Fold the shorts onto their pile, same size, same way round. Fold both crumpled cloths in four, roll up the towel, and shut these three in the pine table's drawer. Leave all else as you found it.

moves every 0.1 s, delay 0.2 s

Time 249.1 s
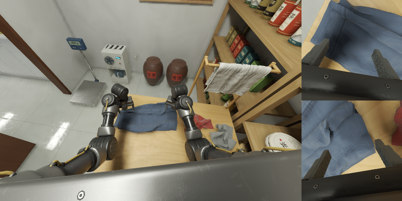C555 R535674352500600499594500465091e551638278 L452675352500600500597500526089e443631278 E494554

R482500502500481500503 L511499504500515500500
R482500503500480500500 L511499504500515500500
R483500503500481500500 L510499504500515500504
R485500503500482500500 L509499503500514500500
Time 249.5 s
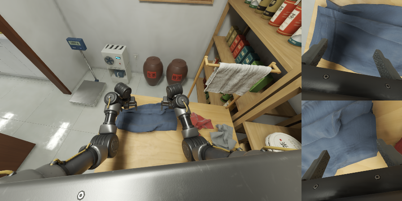C555 R528674353500600499600500490097e547637280 L456674353500600500600500506095e445629281 E494554

R488500502500486500500 L508500502500511500500
R492500501500491500500e491497502 L506499501500507500500
Re491498500
R499500500500500501503
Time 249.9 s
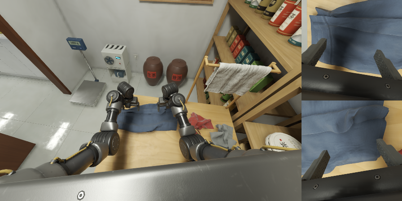C555 R522674354501600499599499515097e543635282 L460674355499600500599501486099e446627283 E494554

R499500500500499500500 L500500500500501499500
R497500500500497500500 L502500501500503499500
R497500500500496500500
hold
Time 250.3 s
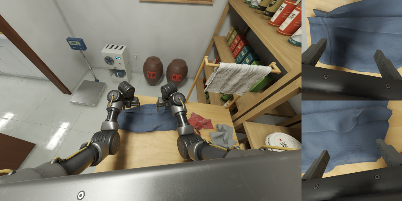C555 R521674354500600500598500518097e542635282 L461674355500600500599500484099e446627283 E494554

hold
hold
hold
hold
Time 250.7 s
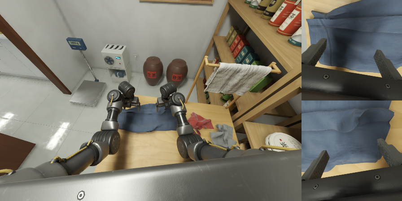C555 R520674354500600499598500521100e541635282 L461674355500600500598500482099e446627283 E494554

R500501500 L500502500
R500506500e500506500 L500507500e500505502
R500515500e500515500 L500515500e500514502
R500524500e500523500 L500523500e500522501
R500529500e501525500 L500529500e498525500
R500528500e501525500 L500528500e497525500
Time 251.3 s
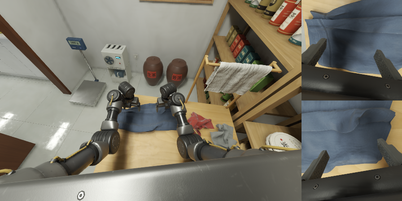C554 R520674354500600499598500521100e541635282 L461675355500600500598500482099e446627284 E494554

R500525500e501524500 L500526500e498524500
R500523500e500523500 L500523500e500523500
R501522500e500523500 L500522499e500523500
R501520500e499523500 L500520500e502523500
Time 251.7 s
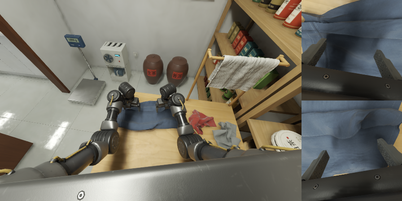C555 R520676354500600499598500521100e542635282 L461676355500600500598500482099e445627284 E494554

R500514500e498520500 L500514500e504520500
Le503512500
hold
hold
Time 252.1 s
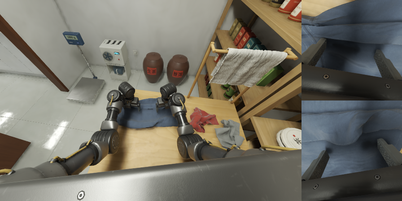C555 R521675354500600499598500521100e541635282 L461675355500600500598500482099e446627284 E494554

hold
hold
R500501500 L500501500
R500502500 L500502500
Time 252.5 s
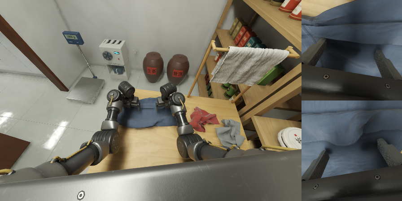C554 R520674354500600499598500521100e541635282 L461674355500600500598500482099e446627284 E494554

R501503499 L500503499
R501503499 L500503499
R501503499 L500503500
R500503500 L500503500
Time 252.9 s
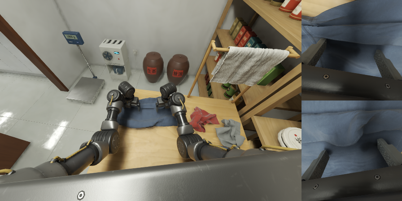C555 R520675354500600499598500521100e541635282 L461675355500600500598500482099e446627284 E494554

hold
hold
hold
hold
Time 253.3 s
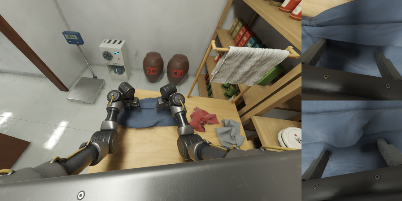C555 R521676354500600499598500521100e542635282 L461676355500600500598500482099e445627284 E494554

hold
R500500502 L501500501
R501500504500501500500 L501500503500499500500
R501500506 L501500505500498501500
R502500509500501500500 L501500507500497501500
R502500512500501500500 L502500509500497500500
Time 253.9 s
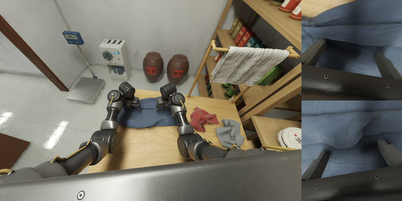C554 R521676355500600499598500520100e542634283 L461676356500600500599500484099e445626285 E494554

R502500514500502500500 L502500511500496500500
R502500515500502500500 L502500512500496500500
R502500515501502500497 L501500512500495500500
R502500515501502500500 L501500512500495500500
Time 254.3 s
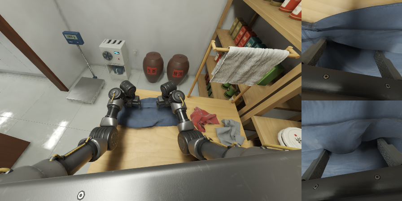C554 R521676359500600499598500518100e542633286 L462676359499600499599501488099e444625287 E494554

R502500515501502500500 L502500511501496500500
R502500515500502500500 L502500511501496500500
R502500515500502500500 L502500510500496500500
R502500515500502500500 L502500511500495500500
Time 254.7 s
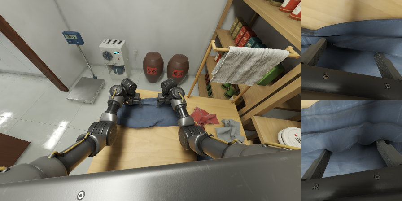C555 R522676365500600500599500516097e543630291 L462676363499600500600501494099e443621291 E494554

R502500515500502500500 L502501510500495500500
R503500515500503500503 L501500511501494500500
R502500515 L501500510500494500500
R502500515501502500500 L501500510500493500500
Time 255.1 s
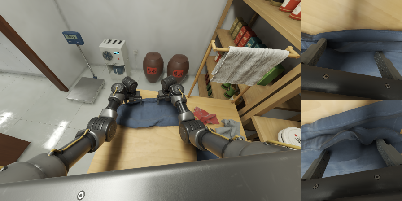C555 R523676371500600500599500513097e544627296 L463676367499600500600501500099e442618295 E494554

R502500515501502500500 L502500510500493500500
R502501515500503500497 L502500510501493500500
R502501515500503501500 L501500510501494500500
R502501516500503501500 L501501509500493499500
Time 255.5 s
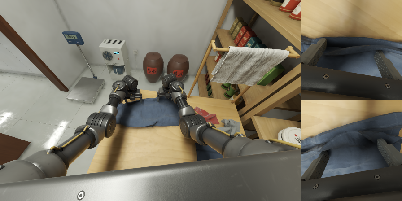C555 R524676376501600500600499510100e545623302 L464676371499600500600501509099e442614299 E494554

R502500515 L501500509500493499500
R502500516500502500500 L501501509500493500500
R503501515500503500500 L501500509500494500500
R503500513 L501500508500494500500
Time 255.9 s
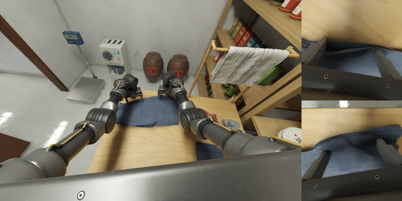C555 R524676382500600500600500506097e545619307 L464676375500600500598500518099e442611302 E494554

R502500511501502500503 L501500506500495500500
R501500508 L500501504500496500500
R500500506 L500500503
hold
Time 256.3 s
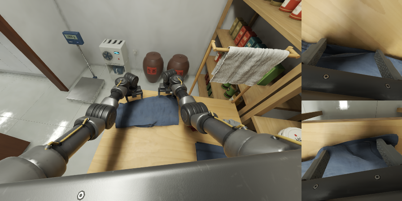C555 R525677387500600500600500503097e545613312 L464677377500600500597500525099e443606305 E494554

R500500501500500500497
R500500500
hold
hold
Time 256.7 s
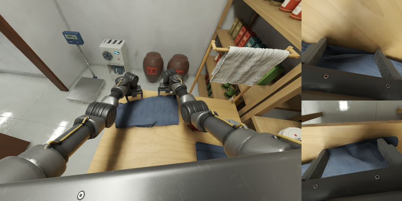C555 R525677388500600500600500503100e546612314 L464677378500600500596500526099e443605306 E494554

L500500500500499500500
hold
L500500500
R500500500500500500503
hold
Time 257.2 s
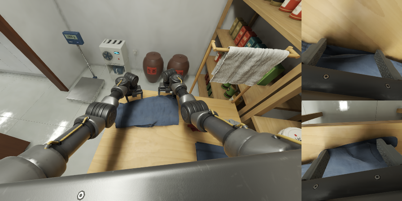C555 R525677388500600500600500503097e546612314 L464677378500600500596500527099e443605306 E494554

R500499500
R500495500500500500497e501495500 L500496500e499495500
R500488500e501488500 L500488500e499488500
R500479500e500480500 L500479500e499481500
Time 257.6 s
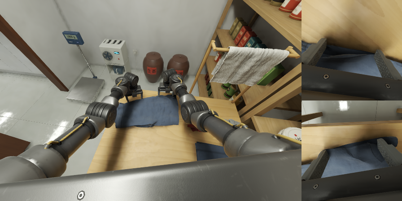C555 R525677388500600500600500503100e546612314 L464677378500600500596500527099e443605306 E494554

R500472499e500478499 L500472499e500479499
R500472499e500477499 L500472499e500478498
R500474499e500477499 L500473499e500478499
R500476500e500476500 L500476500e500477500
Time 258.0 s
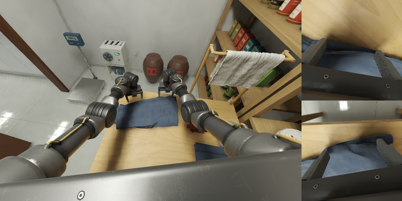C555 R525675388500600500600500503097e546612314 L464676378500600500596500527099e443605306 E494554

R500477500500500500503e500476500 L500477500e500476500
R500477500e500475500 L500477500e500475500
R500479499e500475501 L500479500e500474501
R500484500e500477501 L500485500e500476502
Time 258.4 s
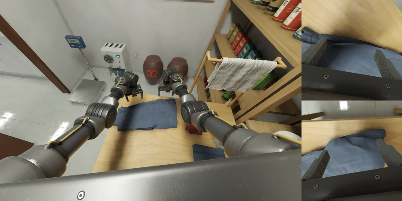C555 R525675388500600500600500503097e546611314 L464675378500600500596500527099e443604306 E494554

R500493500 Le500486501
hold
hold
hold
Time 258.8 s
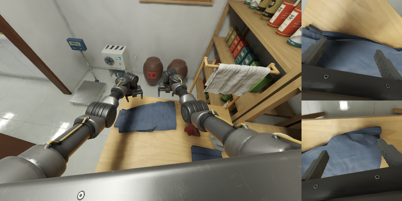C554 R525677388500600500600500503100e546612314 L464677378500600500596500527099e443605307 E494554

hold
hold
R500503499e500504500 L500503500e499504500
R500511500e500511500 L500511500e499512500
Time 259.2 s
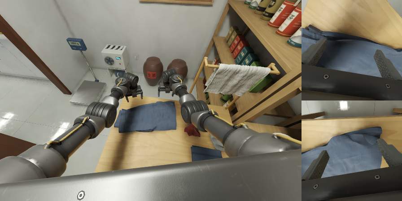C555 R525677388500600500600500503100e546612314 L464677378500600500596500527099e443605306 E494554

R500520500e500519500 L500520500e500520500
R500525501e500523501 L500525500e500523500
R500524500e500524500 L500524501e500524500
R500518500e500521500 L500518500e499521500
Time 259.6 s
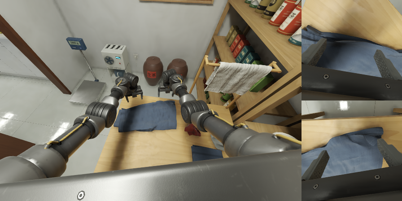C554 R525677388500600500600500503100e546612314 L464677378500600500596500527099e443605307 E494554

R500509499 Le499513499
hold
hold
hold
